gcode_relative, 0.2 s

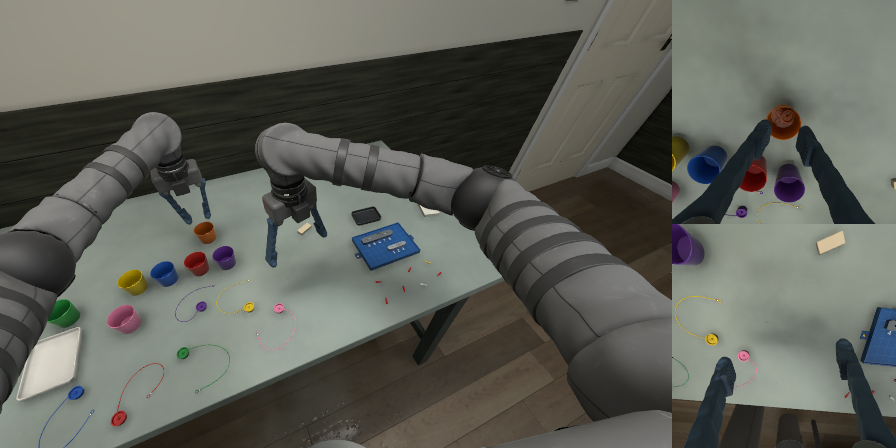R 534 0 137, 0 0 -100, 48 -88 0, 124. L 722 264 100, 8 2 -100, 29 -96 0, 32. Camera 99 -14 648, 68 -12 -72, -17 -98 0

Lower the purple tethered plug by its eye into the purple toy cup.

T1 G91 G1 X-6.1 Y30.6 Z-4.1 A1.9 B1.7 C2.6 S84.0
T2 G91 G1 X-26.6 Y0.2 Z1.2 A0.1 B0.5 C-2.9 S32.4
